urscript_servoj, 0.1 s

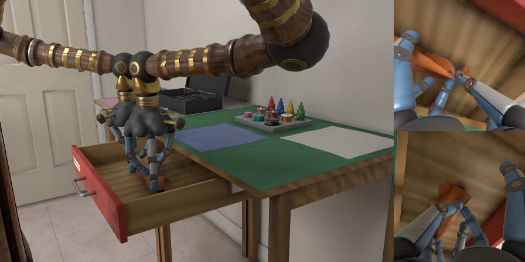R joints -6 59 -100 98 58 -85 -44, 366 240 785, 0 0 -100, -88 47 0, 0, tips 0 -2 177, 116 0 177, 0 16 177, -116 0 177. L joints 97 67 -125 127 50 -79 13, 388 407 779, 0 0 -100, -88 47 0, 0, tips 0 -3 178, 116 0 177, 0 -22 177, -116 0 177. Torso joints 384. Base. Camera -70 -560 1134, 58 78 -26, 80 -60 -3
servoj([-0.1004, 1.0342, -1.7532, 1.7085, 1.0074, -1.4881, -0.7684]) # right
rq_move(255) # right
set_thumb([0.000, -0.002, 0.177]) # right
set_index([0.116, 0.000, 0.177]) # right
set_middle([0.000, 0.016, 0.177]) # right
set_ring([-0.116, 0.000, 0.177]) # right
servoj([1.7010, 1.1686, -2.1817, 2.2248, 0.8674, -1.3855, 0.2307]) # left
rq_move(255) # left
set_thumb([0.000, -0.003, 0.178]) # left
set_index([0.116, 0.000, 0.177]) # left
set_middle([0.000, -0.022, 0.177]) # left
set_ring([-0.116, 0.000, 0.177]) # left
set_torso([0.384])
set_base([0.000, 0.000, 0.0000])

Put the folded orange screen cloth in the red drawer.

servoj([-0.1101, 1.0144, -1.7675, 1.7011, 0.9865, -1.4748, -0.7553]) # right
set_thumb([0.000, 0.004, 0.174]) # right
set_middle([0.000, 0.008, 0.173]) # right
servoj([1.7091, 1.1813, -2.2253, 2.2183, 0.8459, -1.3455, 0.2391]) # left
set_thumb([0.000, -0.007, 0.175]) # left
set_middle([0.000, -0.016, 0.173]) # left
set_base([0.000, 0.000, 0.0002])
